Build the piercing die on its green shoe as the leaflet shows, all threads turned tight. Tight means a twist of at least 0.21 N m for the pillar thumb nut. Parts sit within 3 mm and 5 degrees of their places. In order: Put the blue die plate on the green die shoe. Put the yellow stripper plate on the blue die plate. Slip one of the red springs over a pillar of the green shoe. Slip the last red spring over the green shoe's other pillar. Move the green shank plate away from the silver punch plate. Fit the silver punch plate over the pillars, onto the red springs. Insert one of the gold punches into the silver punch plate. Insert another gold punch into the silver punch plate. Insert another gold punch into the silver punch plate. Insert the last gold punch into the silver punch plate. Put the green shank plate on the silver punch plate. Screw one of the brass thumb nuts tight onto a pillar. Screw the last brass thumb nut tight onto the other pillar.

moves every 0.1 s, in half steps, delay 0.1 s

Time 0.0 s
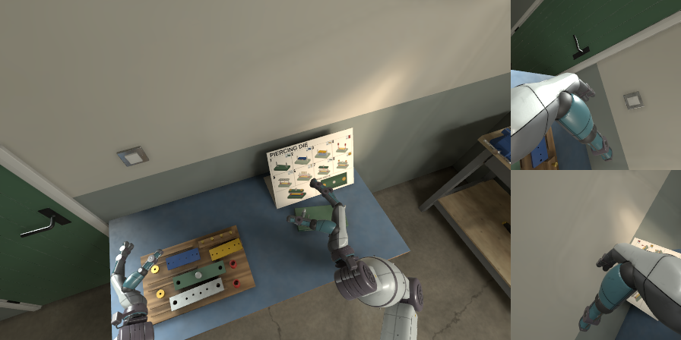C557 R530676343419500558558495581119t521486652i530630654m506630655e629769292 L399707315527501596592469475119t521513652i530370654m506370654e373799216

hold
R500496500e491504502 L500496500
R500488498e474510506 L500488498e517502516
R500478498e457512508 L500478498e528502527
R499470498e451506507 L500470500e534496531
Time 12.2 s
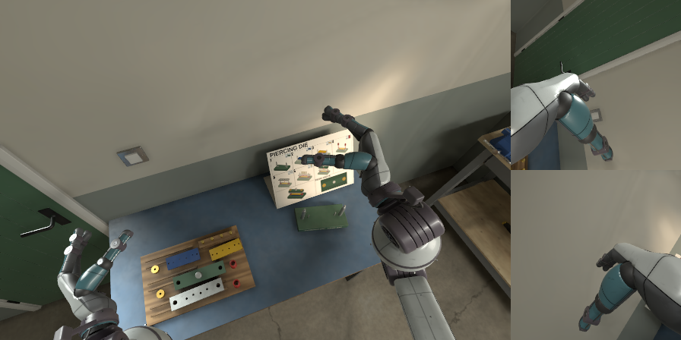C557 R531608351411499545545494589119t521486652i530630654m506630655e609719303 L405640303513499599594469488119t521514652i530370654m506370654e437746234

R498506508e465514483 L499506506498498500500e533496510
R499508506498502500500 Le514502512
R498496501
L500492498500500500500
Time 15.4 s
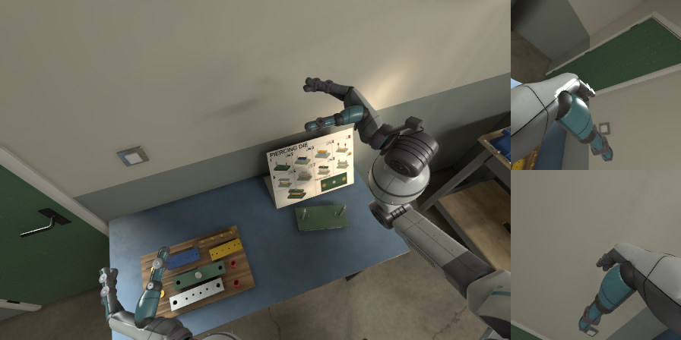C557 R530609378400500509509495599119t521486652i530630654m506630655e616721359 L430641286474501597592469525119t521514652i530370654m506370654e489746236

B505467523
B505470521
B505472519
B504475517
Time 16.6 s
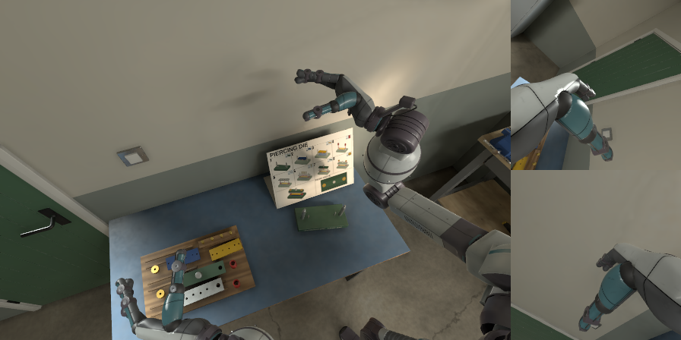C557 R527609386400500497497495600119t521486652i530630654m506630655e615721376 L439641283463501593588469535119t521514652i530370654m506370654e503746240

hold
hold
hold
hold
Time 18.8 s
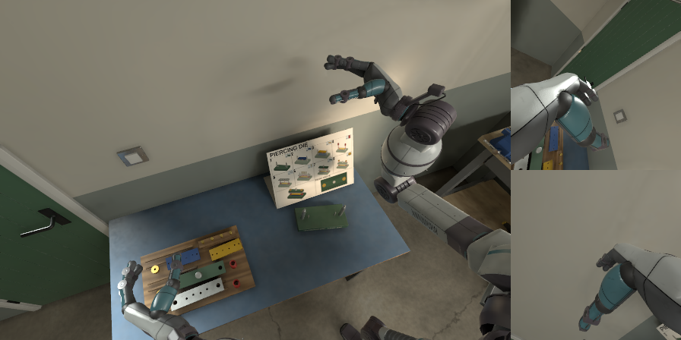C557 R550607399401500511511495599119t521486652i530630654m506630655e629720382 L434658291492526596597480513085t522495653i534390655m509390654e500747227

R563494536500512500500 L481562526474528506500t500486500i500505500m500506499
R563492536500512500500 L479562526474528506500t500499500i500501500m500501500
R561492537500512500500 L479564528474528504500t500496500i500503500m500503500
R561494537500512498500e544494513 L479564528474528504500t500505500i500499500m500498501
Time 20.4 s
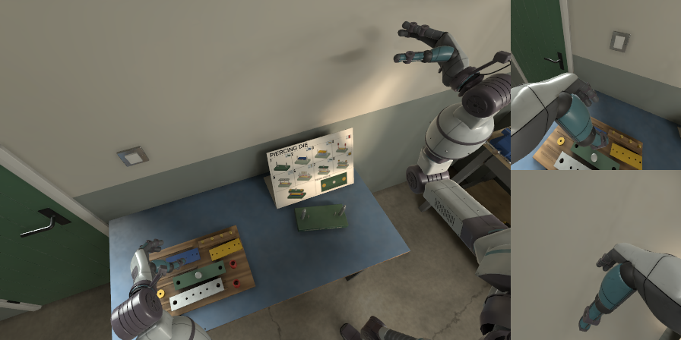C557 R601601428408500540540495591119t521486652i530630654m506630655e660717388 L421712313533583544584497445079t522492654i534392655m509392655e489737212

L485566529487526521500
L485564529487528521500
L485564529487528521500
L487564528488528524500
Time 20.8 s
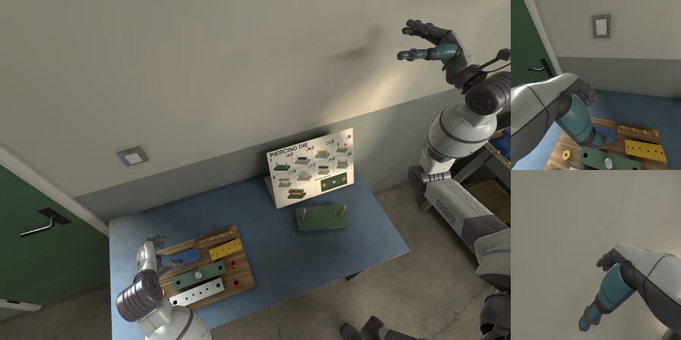C557 R602601429409500541541495591119t521486652i530630654m506630655e660717388 L417726319527592529571502430079t522492654i534392655m509392655e488735213

L489564530488526524500
L489564530486526523500
L489564530487528521500
L487566528487528521500
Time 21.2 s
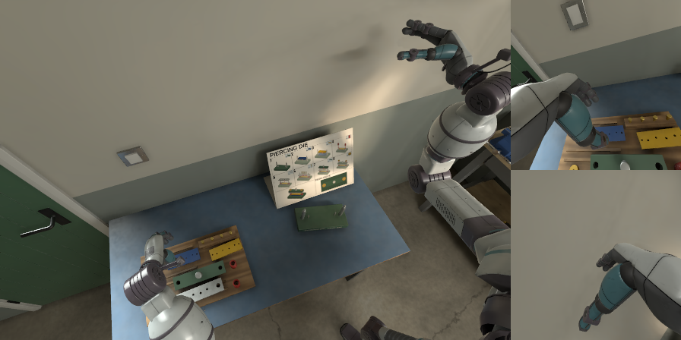C557 R602601429409500541541495591119t521486652i530630654m506630655e660717388 L415739324516597516555505417079t522492654i534392655m509392655e487734216

L489566528486528523500
L489562528486528523500
L492556525489526522500
L494552517492516515500
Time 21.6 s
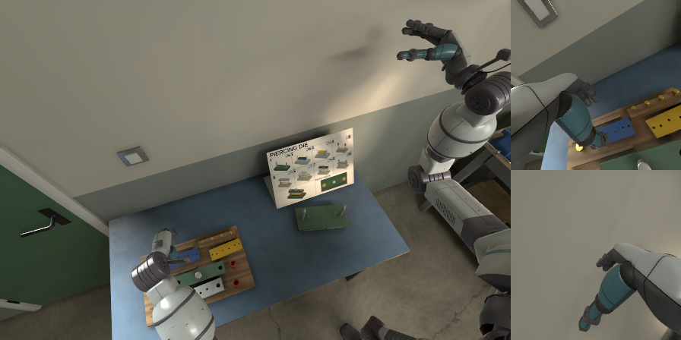C557 R602601429409500541541495591119t521486652i530630654m506630655e660717388 L412752329503600505536503407079t522492654i534392655m509392655e487733220

L495544511496508507500
L497528503
hold
L500502500
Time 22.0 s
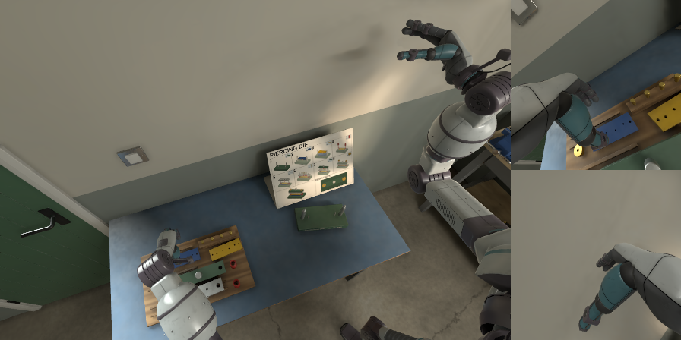C557 R602601429409500541541495591119t521486652i530630654m506630655e660717388 L411758331500600503533503406079t522492654i534392655m509392655e487734221

hold
hold
hold
L500522498500500502500
L499546498
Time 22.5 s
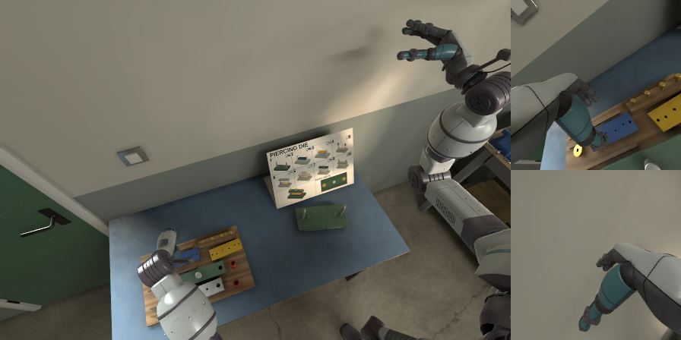C557 R602601429409500541541495591119t521486652i530630654m506630655e660717388 L411759331499600503533503406079t522492654i534392655m509392655e488734221

L499566498
L498564501
L500556502
L501544502
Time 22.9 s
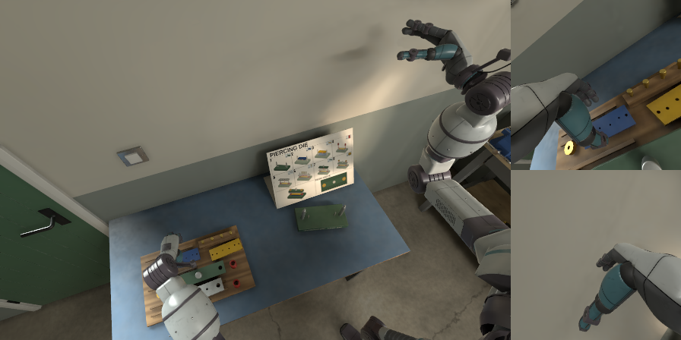C557 R602601429409500541541495591119t521486652i530630654m506630655e660717388 L411772330499600503533503406079t522492654i534392655m509392655e491738221

L500530502
L499522504
L497520505
L497518505
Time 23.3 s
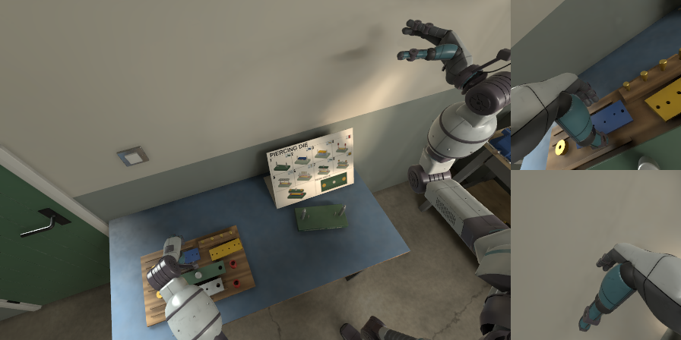C557 R602601429409500541541495591119t521486652i530630654m506630655e660717388 L411778331499600503533503406081t522493653i534392655m509392655e492739222

hold
L500506502
L500502502t500498500
Lt499497500
Lt500499500i500501500m500502500
L499502504i500505500m500505500
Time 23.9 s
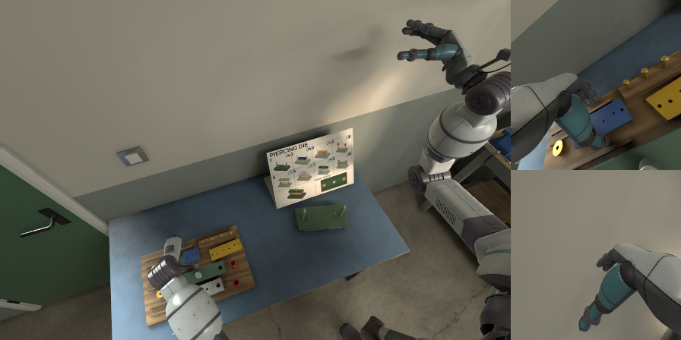C557 R602601429409500541541495591119t521486652i530630654m506630655e660717388 L410779331499600502533503406082t521494653i534392655m509392655e492739223

L499502506i500508500m500509500
L496502509t500499500i500505500m500505500
L495500511t500499500i500505500m500505500
L495500511t500495500i500501499m500501499
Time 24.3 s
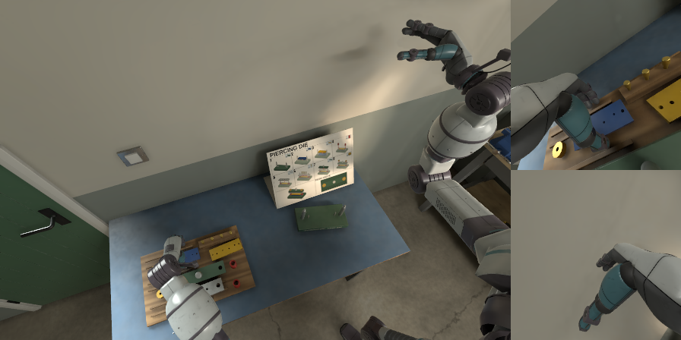C557 R602601429409500541541495591119t521486652i530630654m506630655e660717388 L410779333499600502533503406078t521498653i534399655m509399655e492738224

L495500511t500482500i499506499m500507498
R500500500 L495500511t501468499i499511499m500512497
L497500512t502458496i499516498m500515496
L497502512
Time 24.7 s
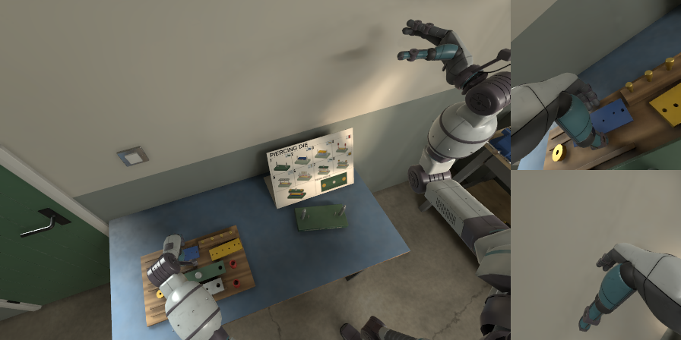C557 R602601429409500541541495591119t521486652i530630654m506630655e660717388 L409779334499600502533503406048t521479653i533411653m509411652e491738226

L495502511t502470493i499515497m500514497
L497500505498500500500t499505500i501493501m500493503
L497498503496498499500t499506500i501491501m500491503
L498498501496498499500i501490502m500490503
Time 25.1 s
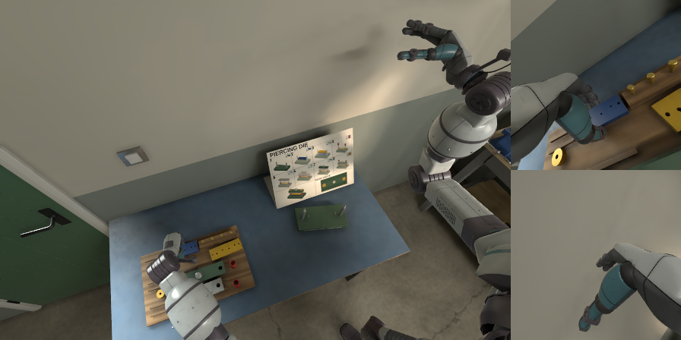C557 R602601429409500541541495591119t521486652i530630654m506630655e660717388 L409779336500600501533501406052t521479653i533407654m509406654e491737228

L500496500496500499500t500504501i500496501m500496501
L500498500t500500501i500501500m500501499
L500498500498500500500t500499500
hold
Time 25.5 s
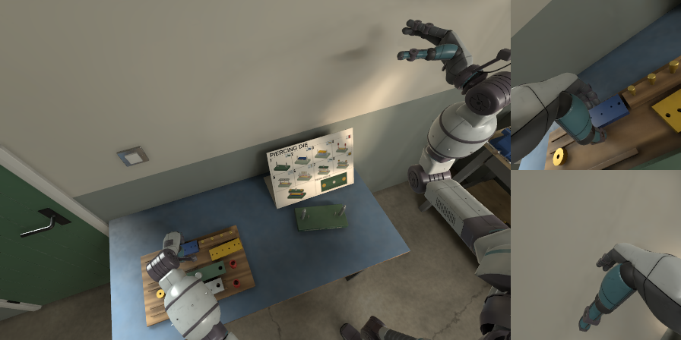C557 R602601429409500541541495591119t521486652i530630654m506630655e660717388 L409778336500600499533499406057t521481654i534403655m509403654e490736229

Lt500497500i500502500m500502500
Lt500494500i500505500m500505500
Lt500491500i500508500m500508500
Lt500490500i500505500m500510500
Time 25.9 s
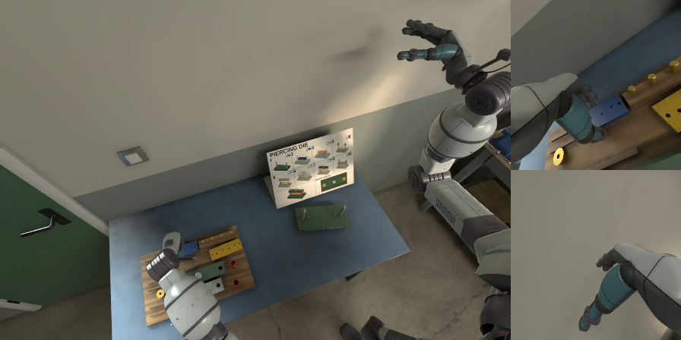C557 R602601429409500541541495591119t521486652i530630654m506630655e660717388 L409778336500600499533499406048t521477654i534408655m509408654e490735229

Lt500501500i500505500m500501500
Lt500493498m500502499
Lt502479495i499510498m500508497
Lt503465490i498515496m499515495
Lt503463490i498517496m499516495
Lt503463489i498518495m499517494
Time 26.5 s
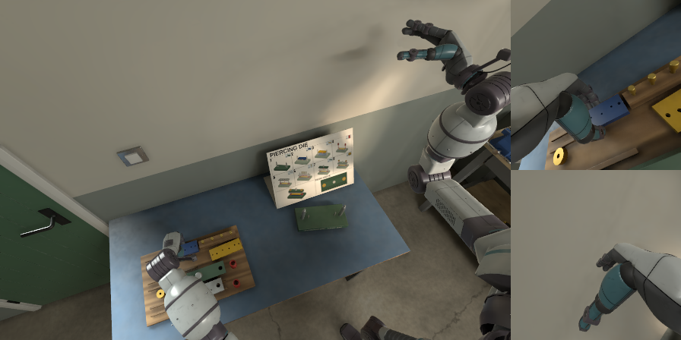C557 R602601429409500541541495591119t521486652i530630654m506630655e660717388 L409779335500600499533499406044t521475653i534411655m509410654e490736229

Lm499517495
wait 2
L500480502
L501460502
L505440503
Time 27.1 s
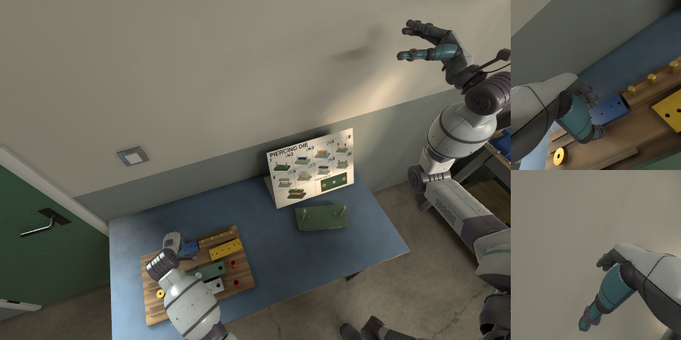C557 R601601429409500541541495591119t521486652i530630654m506630655e660717388 L409776336500600499533499406044t521474653i534411654m509410654e490735229

L512430503
L520436503
L527442507
L537452509
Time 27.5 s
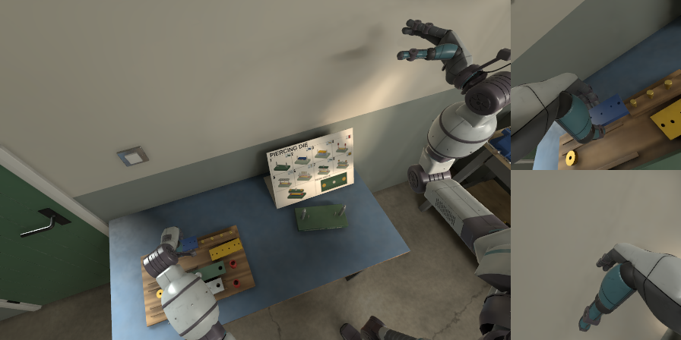C557 R602601429409500541541495591119t521486652i530630654m506630655e660717388 L412764337500600499534499406044t521474653i534411654m509410654e488733228

L546456513
L566460518500504500500
L587464523500506500500
L605472527499506498500
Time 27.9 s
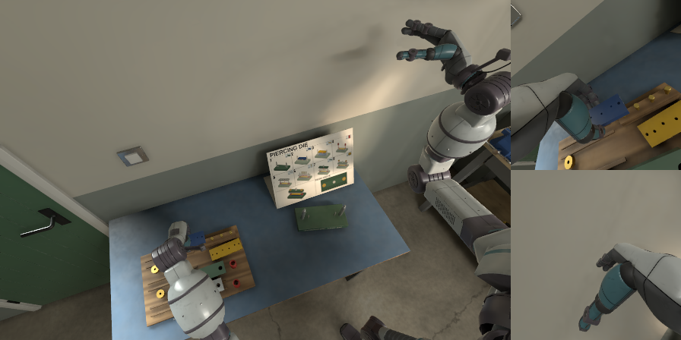C557 R601601429409500541541495591119t521486652i530630654m506630655e660717388 L425756340499600499532499405044t521474653i534411654m509410654e490736226

L612478529499506498500
L614480529500506498500
L612480529500506500500
L612482529
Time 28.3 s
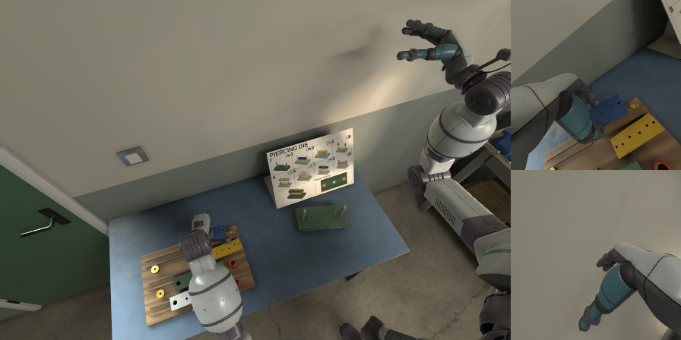C557 R602601429409500541541495591119t521486652i530630654m506630655e660717388 L447753346499600499528499404044t521474653i534411654m509410654e495742226

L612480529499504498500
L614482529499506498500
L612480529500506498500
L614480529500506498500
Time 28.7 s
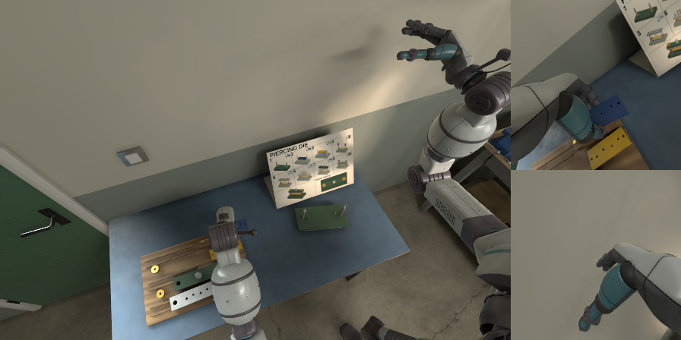C557 R602601429409500541541495591119t521486652i530630654m506630655e660717388 L470750352499600499525499403044t521474653i534411654m509410654e500746230

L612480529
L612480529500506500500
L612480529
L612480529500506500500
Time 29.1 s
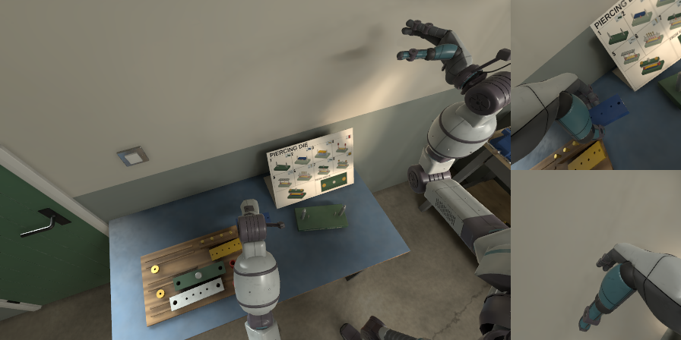C557 R601601429409500541541495591119t521486652i530630654m506630655e660717388 L493747358499600499522499402044t521474653i534411654m509410654e506750236

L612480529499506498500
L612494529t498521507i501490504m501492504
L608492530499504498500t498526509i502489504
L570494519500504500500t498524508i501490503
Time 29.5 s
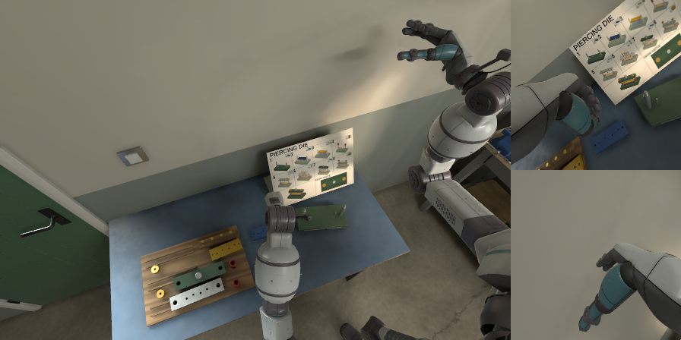C557 R602601429409500541541495591119t521486652i530630654m506630655e660717388 L516744364500600498519498402021t522459651i533418654m509418653e513752245

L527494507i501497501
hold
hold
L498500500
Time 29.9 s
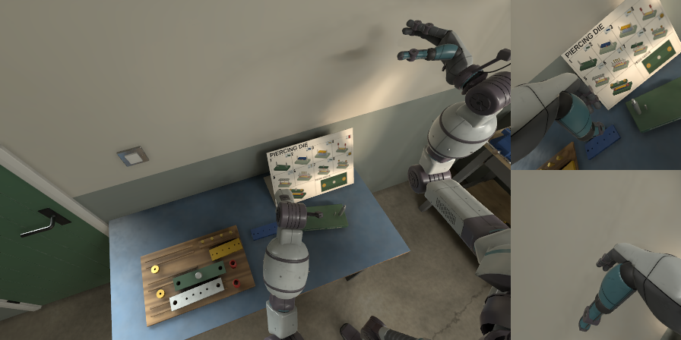C557 R602601429409500541541495591119t521486652i530630654m506630655e660717388 L520743364500600499518499402033t521469653i534415655m509415654e514752247

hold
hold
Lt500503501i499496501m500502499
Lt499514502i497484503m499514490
